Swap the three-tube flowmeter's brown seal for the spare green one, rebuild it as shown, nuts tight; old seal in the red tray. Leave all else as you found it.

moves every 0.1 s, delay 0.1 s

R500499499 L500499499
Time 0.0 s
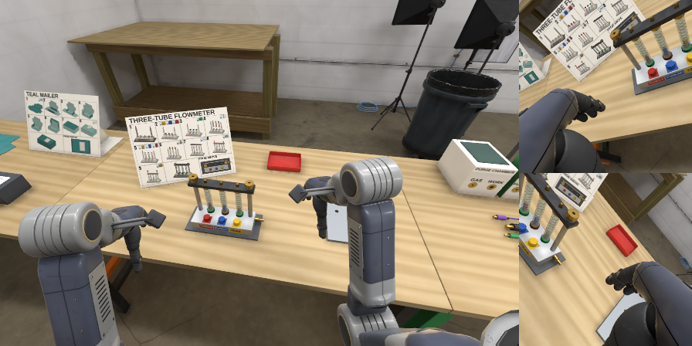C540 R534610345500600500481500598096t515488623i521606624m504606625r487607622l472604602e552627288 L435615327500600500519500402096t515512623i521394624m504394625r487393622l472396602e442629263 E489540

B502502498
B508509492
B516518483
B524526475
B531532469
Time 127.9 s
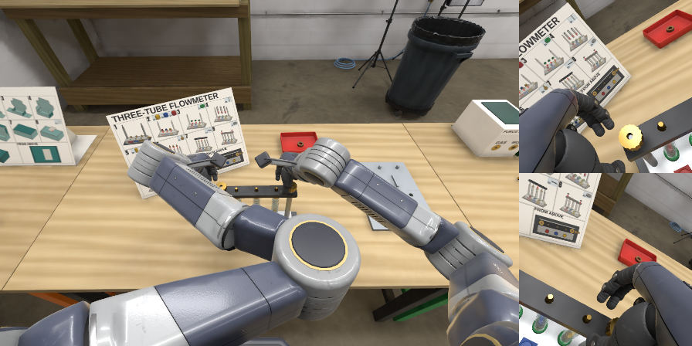C548 R517623346483599499498500600034t518523624i524572625m506572625r490540566l479539560e595603289 L468623346518598501502500400035t513478624i524428625m506428625r490459566l479461559e518567271 E500549

R541499490t497498500e525502471 L541497490t502501500
R539501495t497498500 L541499494
R522501511m500491499 L527500510i500509500
R502499527t499499500i498490499m500498500 L508500526m502509499
R485499526i500497500 L485500526i500501500e490499533
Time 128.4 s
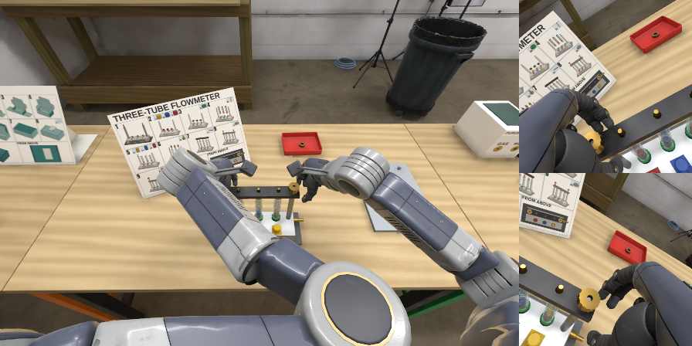C548 R530623348482598500499500600035t515522624i524573625m506571625r490540566l479539560e599602284 L482623348517599501502501400036t515478624i524428625m506427625r490459566l479461559e519567266 E500549

R473500515i500499500m500501500 L473501516i500499500m500501500
R469500506i500501500e484494521 L469500507m500499500
R468499500t507504500i500501500 L466499501m500499500
R472500484t516509501 L469499485t490492500
R481500471t519515501 L477500471t485488500e504501491
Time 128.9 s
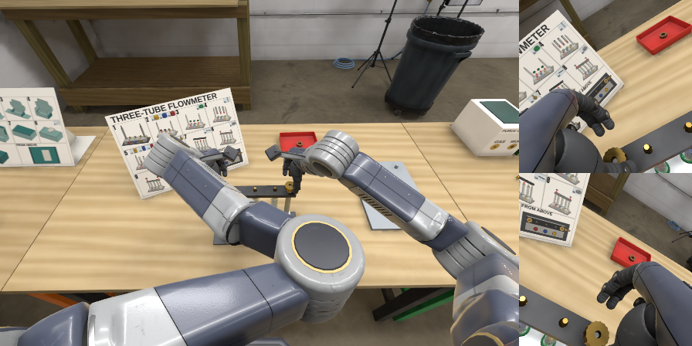C548 R517623353482598499498501600046t506511624i523572625m506572625r490540566l479539560e590600294 L469623353517599500502500400046t525489625i524428626m506428626r490459566l479461559e513568277 E500549

R505500474t507507500 L505501474t493492499e511496476
R530499484t499501500 L529498485t497499500
R541499490t497498500e524503471 L540498491t500501500
R541500496t497498500e521499475 L542499495
R527501513m498488498e509495495 L526500510i501509499
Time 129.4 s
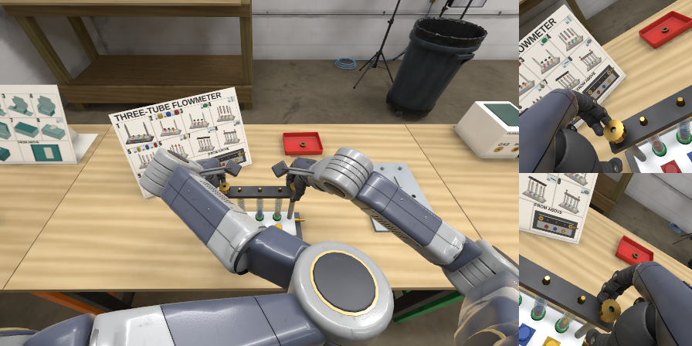C548 R526623343481598500497499600043t516522624i528579626m507581627r490540566l479539560e603603280 L478623344517599501503501400041t514478625i524422626m504422626r490459566l479461559e523565260 E500549

R509500526500500499500i496489499e497491514 L509499525m501509498
R495499522501493499500m500499500 L495499522500500501500i500501500m501503499
R490500509501486498500i500499500m500501500 L491501509
R491499499501483497500i500501500 L492500498500500502500i499499500
R494498495501483498500 L494498494
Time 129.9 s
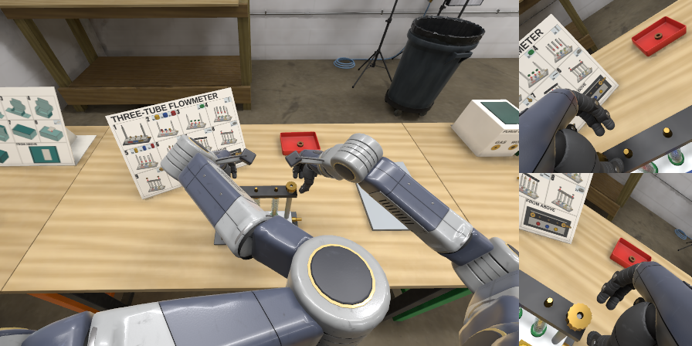C548 R528623352485599498484499599035t515521624i523571625m506572625r490540566l479539560e601600284 L480623351516599500502500400035t515478625i524428625m507428625r490459566l479461559e519566266 E500549

R496499494501483498500 L496498495500500502500
R496499496501483498500 L496499496500500503500
R494500497501483498500e504492503 L495500497500500503500
R493499498501483498500e504491504 L494500497500500502500
R493499497501482498500e502493504 L494500497500500502500
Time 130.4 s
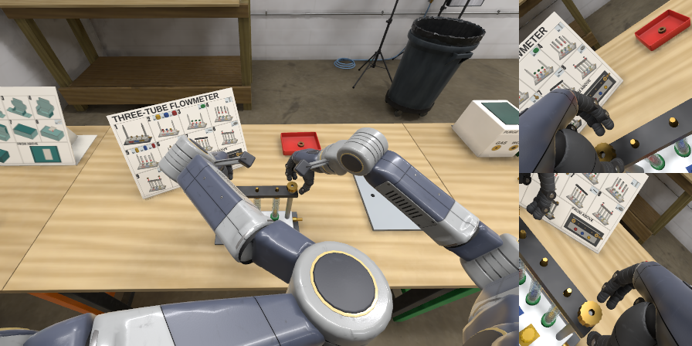C548 R526623350490599496453499588036t515521624i523572625m506572625r490540566l479539560e603596285 L478623350511599500502500400036t516479625i523428625m507428625r490459566l479461559e519567266 E500549

R494499496501482498500e501494504 L494500496500500502500
R494499496501483498500 L495499496500500502500
R494499496501484498500 L496499496500500502500
R496499497501490499500 L497500498
hold
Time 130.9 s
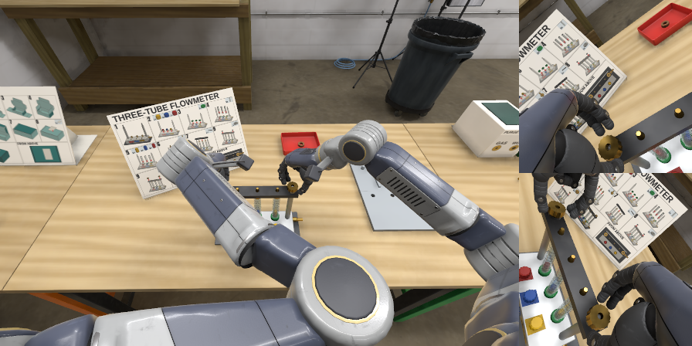C548 R523623349495600495428500569036t515521624i523572625m506572625r490540566l479539560e603594287 L476623349507600500502500400036t515479625i523428625m507428625r490459566l479461559e520568265 E500549

hold
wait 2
R498500499
L498500499
hold
R499500499
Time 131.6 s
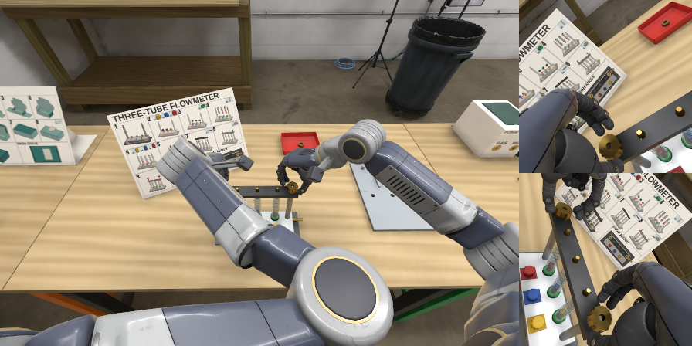C548 R523623349495600495427500569036t515521624i523572625m506572625r490540566l479539560e603594287 L475623349507600500502500400036t515479625i523428625m507428625r490459566l479461559e519568265 E500549

hold
hold
R499499499500499500500t500504500i500497500m500496500 L499499499501501500500t500495500i500504500m499504500
Rt500505500i500496500m500495500 Lt500494500i500505500
Rt500505500i500496500m500495500 L499500499500501500500t500497500m500504500
R499500499t500499500i500496500m500495500 Lt500500499i500505500m500504500
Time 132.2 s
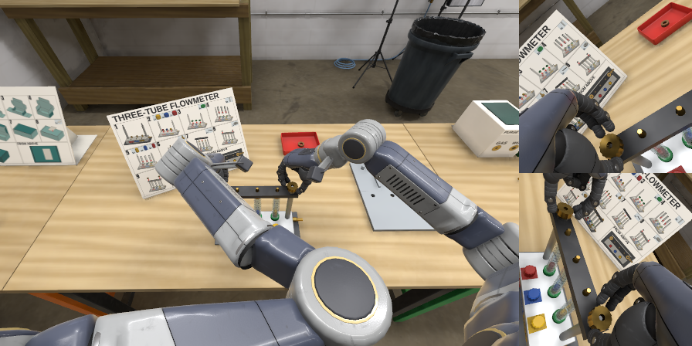C548 R523623349495600495427500568028t515525625i523569625m506567625r490540566l479539560e603594288 L475623349507600500500500400029t515476625i523432625m506432625r490459566l479461559e519568265 E500549

Rt500499500i500496500m500495500 Li500505500m500504500
Ri500496500m500495500 Li500505500m500504500
Ri500496500m500495500 L499499499500499500500i500505500m500504500
R499499499500502500500i500495500m500499500 L499499499500500500500i500505500m500504500
R499499498500508500500t500507499i500498500m500498499 L499499499500507500500i500500499m500505500
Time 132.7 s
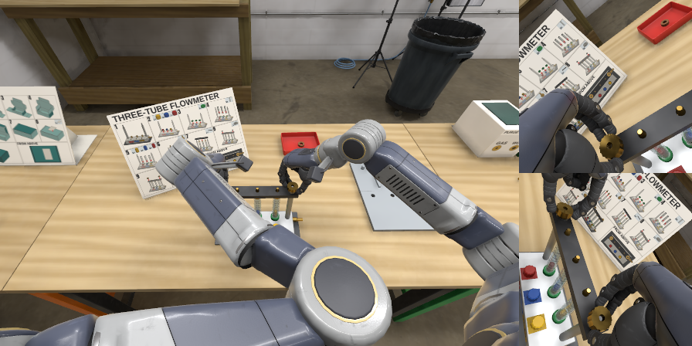C548 R523623349495600495427500569025t515523625i524564626m506562626r490540566l479539560e603594287 L475623349507600500501500400026t515478624i524438626m506438625r490459566l479461559e519568265 E500549

R500499498500514499500t501518496i499495498m500493497r500501498l500500498 L499499499500514500500t500493499i500504499m500502499r500500499
R500499498500517499500t503525493i498491496m500489495r500500497l501500497 L499499498500516500500t501480496i499509497m500506497r500500497l500500498
R499499499501517500500t503522494r500500497e499501501 L500500498500517500500t502477494i498512496m500508495e493501517
R499499499501517500500t505524493i498488497m499486494r500500497l501500497 L500500499500518500500t501479494r500500497l501500497
R500499499500518500500t508527491i499488496m498485493r500500497 L500499499500518499500t501477493i497514495m499509496r500500497
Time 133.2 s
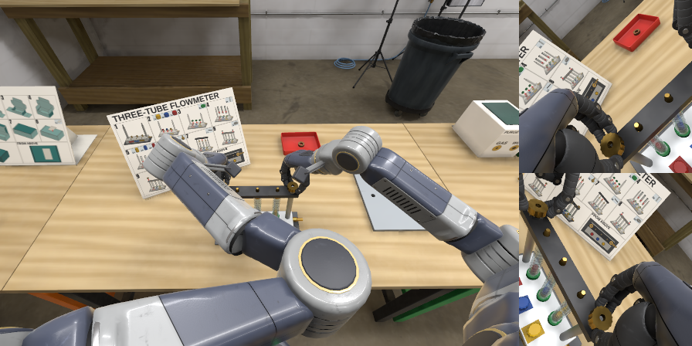C548 R523623349494600497451500587021t510526624i523562625m507563626r490540562l479539557e603595287 L475623349506600498471500404021t517475624i524437626m506440624r490460563l479460557e516569273 E500549

R500499499500518500500t510530489i498487495m498483492r500500497l500500498 L501499499500517499500t500475492i498516494m499510496l501500498
R500499499500518500500t512531488i498487495r500500497l500500498 L501499499500517500500t499472490i498518493m499510495r500500497l500500498
R499499499500517500500i497486495l500501498 L501499498500518500500t498471490m500509496l500500498e491499517
R499499499500518500500t514530489r500501497l500501498 L501499498500518499500t497472490r499500497l500500498
R498499499500518500500e490500509 L500499499500518499500t496472490l500499498
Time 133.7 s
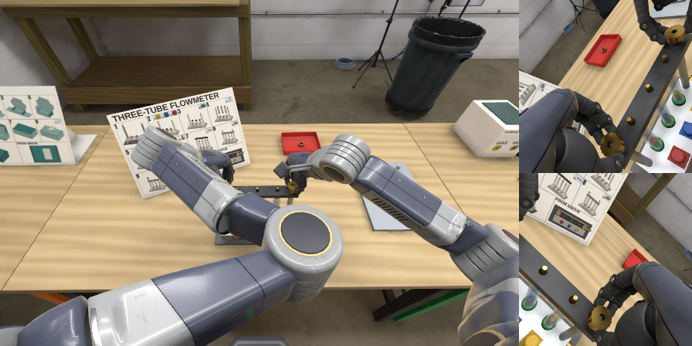C548 R523623349493600499482500598018t508528623i525562625m505560625r491540558l479540553e599597289 L475623349505600496442500418019t520474624i524438625m505442624r490460559l479460554e512570282 E500549

R498499499500518500500t516530488i496485494l500501498 L500499498500518500500
R498499499500518500500r499501499 L500499498500518500500t493473490r500499498l500499498
R499499498500517500500t518531488l500501499 L500499498500517500500
R497499498500510500500 L500499498500511499500
Rt517530488i497483494m500493497r500502499l500501500 Lt491472490m501507497r500498499l500499499
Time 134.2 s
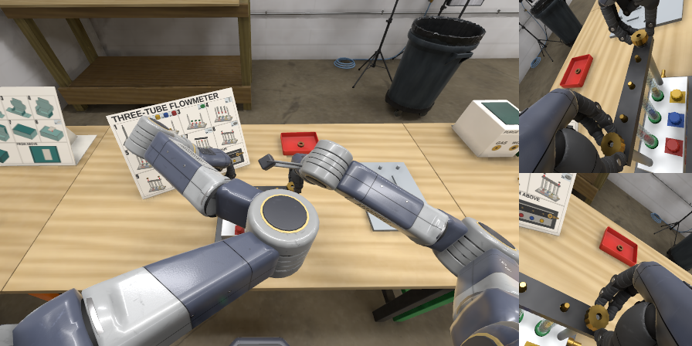C548 R524624349493600501510500599014t509529623i523563625m505555622r490541557l478541551e593599292 L475623349504600495422500438019t521474624i524438625m505442624r490459557l478459551e506572288 E500549

hold
hold
Rt510516496i499491497m500497499 Lt494486496i498509497m500504498
R494499499500499500500t500499500i501500500m500499500r500499500 L500499498500502500500t501500500i500501500m499500500r500501500l500501500
R494498499t500499500i500501500m500501500 Lt500501500i500499500m500499500
R494497498500500500500t501498500i500503500m500503500 L500497497499500500500t500502500i500497500m500497500
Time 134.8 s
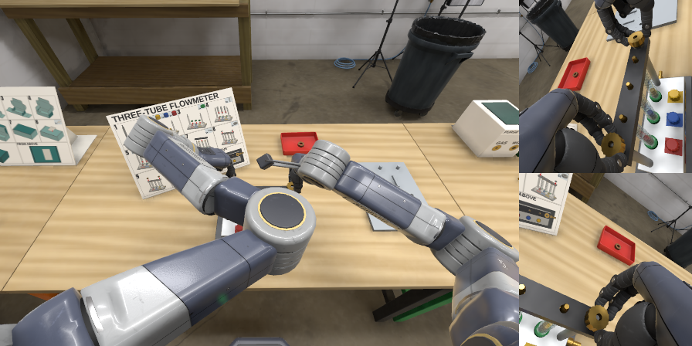C548 R524623349494600501510500599019t507526623i524564625m505556623r490542556l478542551e593598293 L475623349504600495421500439022t522476624i524436626m505441624r490458556l478459551e506572288 E500549

R495489498t502498500i500504500m500504500 L499488497t499503500i500496500m500496500
R496480497t504494500i500508500m500512500r500499502l500499502 L497479496500498500500t498507500i500492500m500490500r500501502l501500501
R502476492500497500500t505486500i500515500m501522500r500498506e505488505 L491475490500495500500t496513500i500485500m501480500r500501504l501501505e503487500
R510477487500494500500t505485500i500516500m501523501r500500505l501498506e513489498 L485477482500491500500t495512500i500484500m501480501r500501507e503487497
R518482479500491500500t503490501m501514501r500500503l500499504e521496485 L480483475500487500500l500501503e504492496
